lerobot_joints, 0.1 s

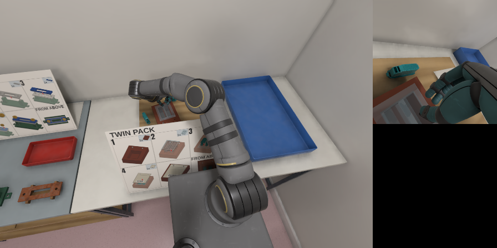R joints -6 59 40 74 103 -79 -54, 556 166 91, 4 -3 -100, 49 -87 5, 13, tips 13 27 104, 18 52 105, 4 52 105. Torso joints 593. Base. Head -10 57. Camera 8 148 732, 53 -9 -84, -17 -99 0
{"j1.pos": -6.4, "j2.pos": 59.4, "j3.pos": 39.8, "j4.pos": 74.3, "j5.pos": 103.2, "j6.pos": -79.2, "j7.pos": -53.9, "grip.pos": 16, "thumb_x.pos": 12.6, "thumb_y.pos": 26.6, "thumb_z.pos": 104.2, "index_x.pos": 18.2, "index_y.pos": 51.9, "index_z.pos": 105.4, "middle_x.pos": 3.9, "middle_y.pos": 51.9, "middle_z.pos": 104.9, "t1.pos": 593.3, "forward.pos": 0.0, "left.pos": 0.0, "turn_left.pos": 0.0, "pan.pos": -9.8, "tilt.pos": 57.4}

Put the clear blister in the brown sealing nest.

{"j1.pos": -1.5, "j2.pos": 57.2, "j3.pos": 40.9, "j4.pos": 77.2, "j5.pos": 98.0, "j6.pos": -69.0, "j7.pos": -71.7, "grip.pos": 16, "thumb_x.pos": 12.5, "thumb_y.pos": 26.6, "thumb_z.pos": 104.7, "index_x.pos": 18.1, "index_y.pos": 51.8, "index_z.pos": 105.4, "middle_x.pos": 3.9, "middle_y.pos": 51.5, "middle_z.pos": 105.8, "t1.pos": 593.3, "forward.pos": 0.1, "left.pos": 0.0, "turn_left.pos": 0.0, "pan.pos": -9.7, "tilt.pos": 57.2}
